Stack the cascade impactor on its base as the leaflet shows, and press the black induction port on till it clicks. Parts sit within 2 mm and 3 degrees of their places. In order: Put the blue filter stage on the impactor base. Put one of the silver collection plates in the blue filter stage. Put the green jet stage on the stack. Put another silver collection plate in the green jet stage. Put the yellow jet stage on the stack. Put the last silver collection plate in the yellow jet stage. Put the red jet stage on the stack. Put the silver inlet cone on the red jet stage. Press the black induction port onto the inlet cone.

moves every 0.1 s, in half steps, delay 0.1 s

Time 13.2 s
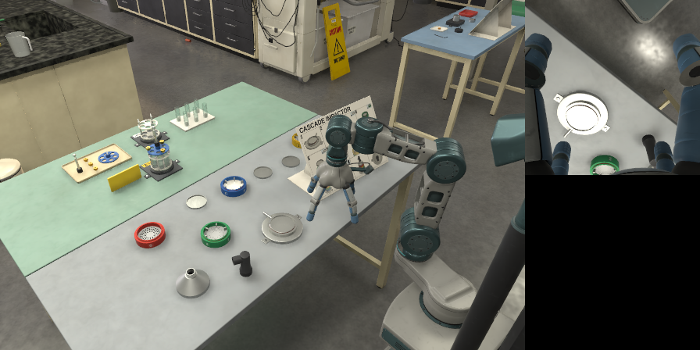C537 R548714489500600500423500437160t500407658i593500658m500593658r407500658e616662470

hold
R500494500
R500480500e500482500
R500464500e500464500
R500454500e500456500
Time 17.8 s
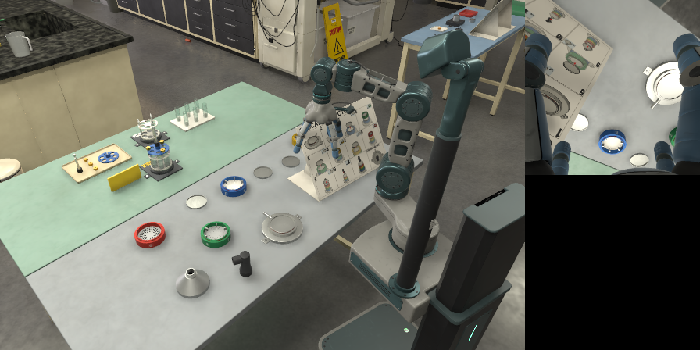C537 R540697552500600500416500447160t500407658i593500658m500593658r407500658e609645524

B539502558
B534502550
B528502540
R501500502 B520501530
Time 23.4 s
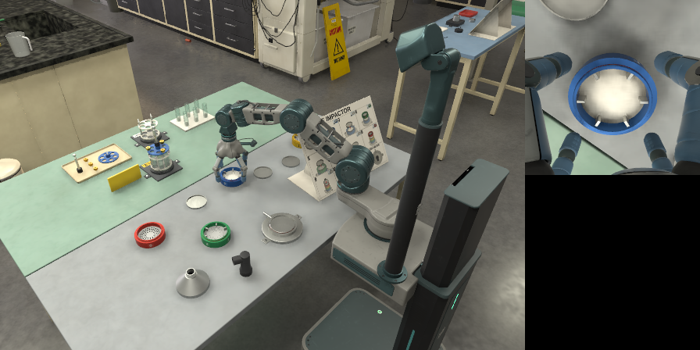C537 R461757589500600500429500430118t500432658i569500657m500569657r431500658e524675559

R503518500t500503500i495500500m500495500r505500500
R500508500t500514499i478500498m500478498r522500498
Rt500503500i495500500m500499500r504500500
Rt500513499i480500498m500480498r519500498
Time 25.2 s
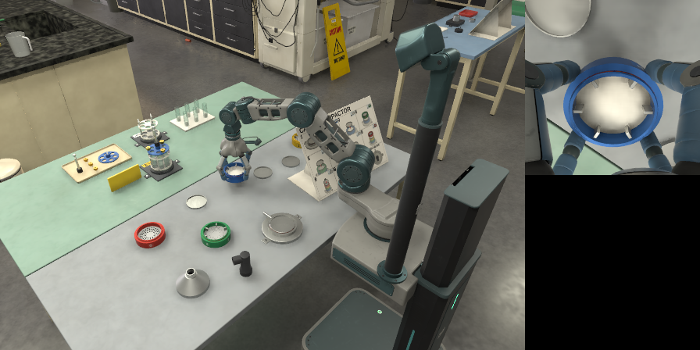C537 R465750583500600500429500430100t500441657i560500657m500560657r441500658e530667555

R526484460
R542478438e547460476
R552480425
R557484418
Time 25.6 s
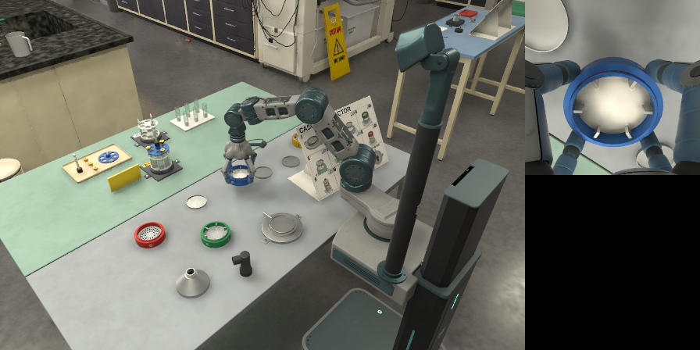C537 R472747573500600500429500430100t500441657i560500657m500560657r441500658e536662551

R554486415
R554488415
R557490415
R557490415
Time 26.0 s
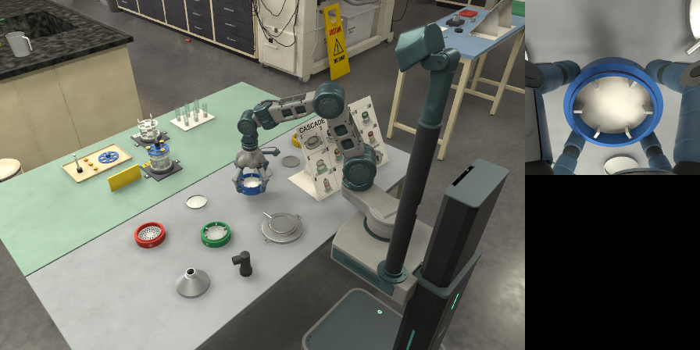C537 R484745555499600501429500430100t500441657i560500657m500560657r441500658e549653543

R557490415
R557492415
R555494414
R555498414
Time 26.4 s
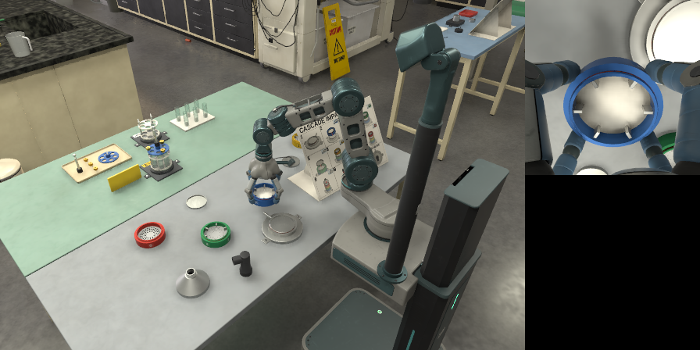C537 R496743537499600501429500430100t500441657i560500657m500560657r441500658e561648537

R555502417
R552508422t500516498i474501496r525501496
R544514431
R529522454
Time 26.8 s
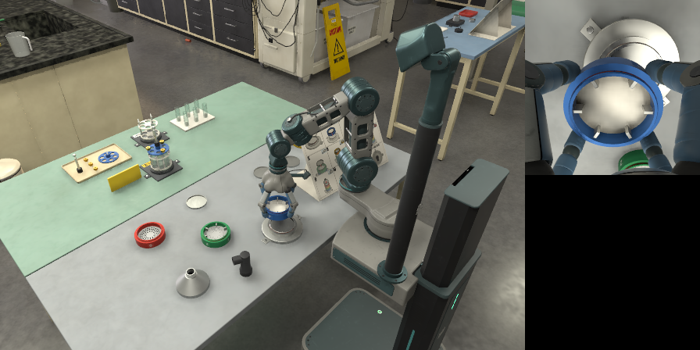C537 R508745519499600500429500430100t500441657i560500657m500560657r441500658e570646534

R516524476
R505514490
hold
R500498500
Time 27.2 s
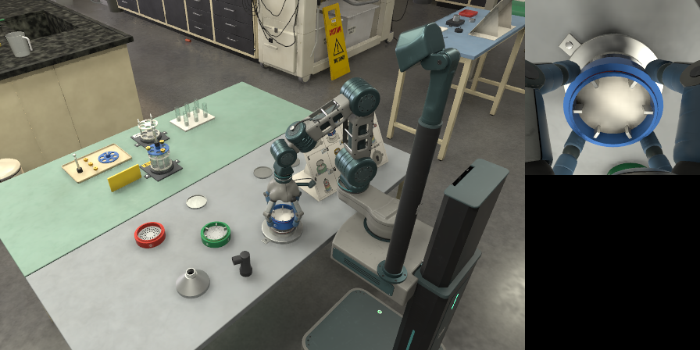C537 R511749515500600500429500430100t500441657i560500657m500560657r441500658e570646533

hold
R500500500i474501496r525501496
R500510500i474501496r525501496
R498522501i474501496r525501496
R498522501i474501496r525501496
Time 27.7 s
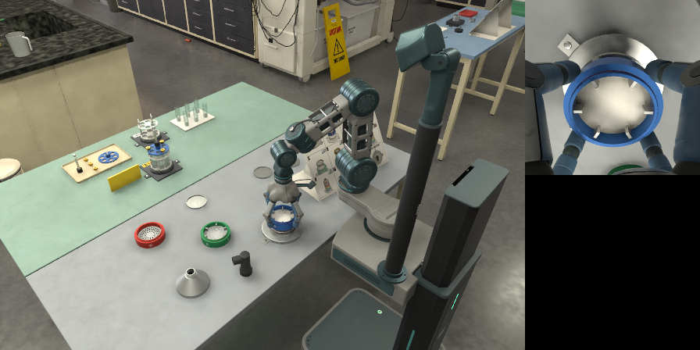C537 R511750515500600500429500430100t500441657i560500657m500560657r441500658e569646533

R500516500i474501496r525501496
R503512500i474501496r525501496
R500508500i474502496r525502496
R500504500i474502496r525502496
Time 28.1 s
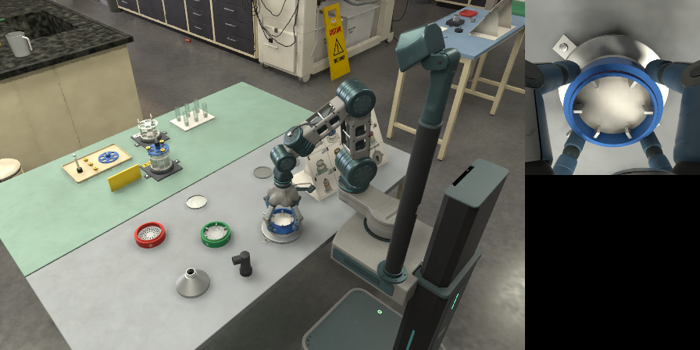C537 R511754515500600500429500430100t500441657i560500657m500560657r441500658e566646532

R500502500i474502496r525502496
Ri474502496r525502496
Ri474502496r525502496
R500500500i474502496r525502496
Ri474502496r525502496
R500502500t500512499i481501498m500480498r519501498
R500500500t500504500i493500500m500493500r506500500
R500496500t500499500i501500500m500501500r499500500
R500484500t500497500i503500500m500503500r497500500
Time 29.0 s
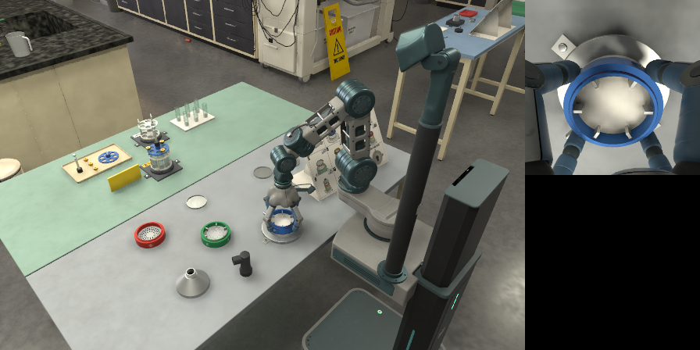C537 R511755515500600500429500430101t500441657i560500658m500561658r441500658e566646532

R500470503t500495500i505500500m500505500r495500500
R496452511t500493500i507500500m500507500r493500500
R487444524i504500500m500504500r495500500
R473454552t500497500
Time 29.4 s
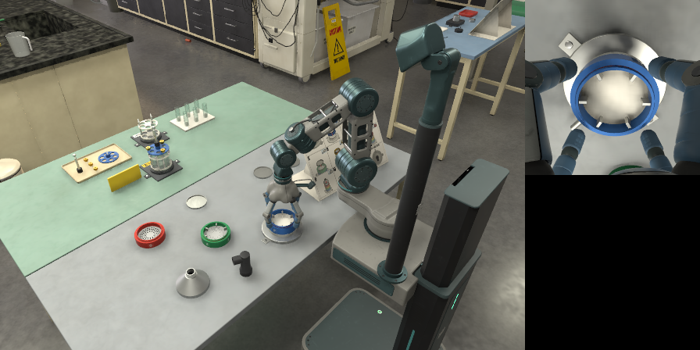C537 R510748516500600500429500430110t500436657i565500658m500565658r436500658e570646533

R458472577m500499500
R451486591
R453492593
R454496594
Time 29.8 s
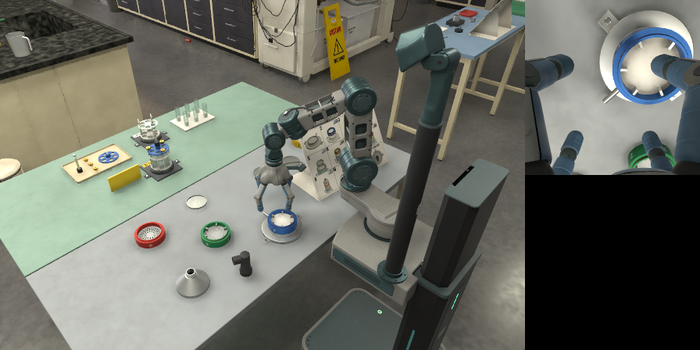C537 R502741530500600499429500430115t500433657i567500658m500567658r433500658e568646536

R457500594
R458506596
R464510596
R470514598
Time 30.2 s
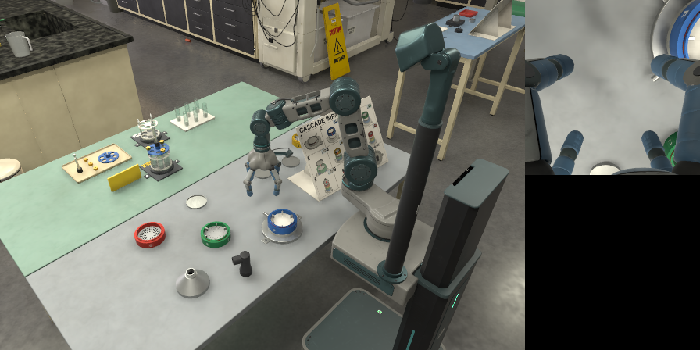C537 R493741551500600499429500430115t500433657i567500658m500567658r433500658e559649541

R475516600
R477516600
R482516602
R492518601
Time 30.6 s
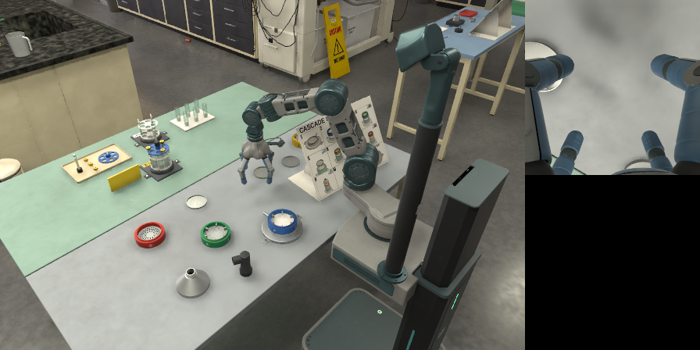C537 R487744572500600499429500430115t500433657i567500658m500567658r433500658e550654550

R502524598
R519532581
R533536564
R533530543e519510526
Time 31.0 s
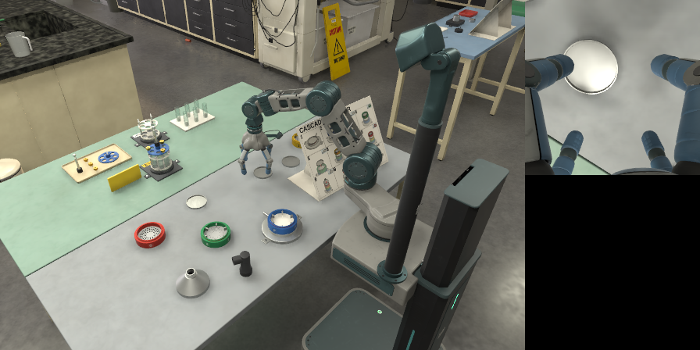C537 R487749593500600499429500430115t500433657i567500658m500567658r433500658e546660560

R525522523
R513510510
hold
hold
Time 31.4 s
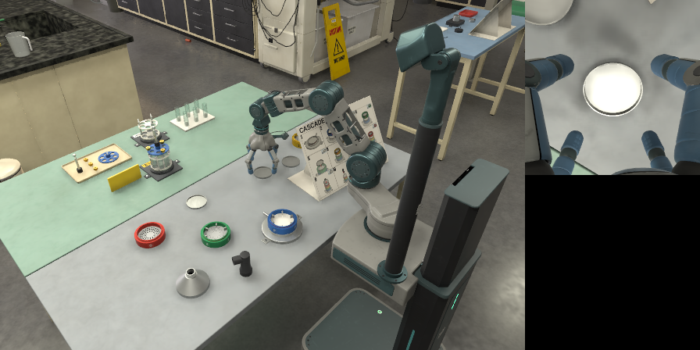C537 R493754599500600500429500430115t500433657i567500658m500567658r433500658e549661564

hold
R499514498t500512500i488500500m500488500r511500500
R499526498
R502528499t500512500i488500500m500489500r511500500
